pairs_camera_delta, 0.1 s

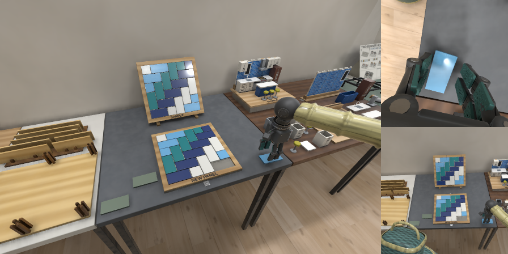R 358 111 782, -1 78 63, -28 -60 75, 56. Base. Camera 631, 0 -78 -63

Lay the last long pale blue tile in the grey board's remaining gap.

position x=+20 y=+4 z=+7 rotation rx=+0.0 ry=+0.7 rz=+0.0 | base forward=+0 left=+0 turn_left=+0.0
